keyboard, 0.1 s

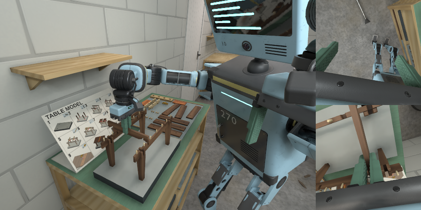R -119 375 555, 1 100 0, -53 0 -85, 7. L 201 181 194, 0 100 0, -40 0 92, 110. Base. Camera 621, 1 43 90, 100 -1 0

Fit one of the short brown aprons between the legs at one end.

R> a2 f9 s4 q1 x7
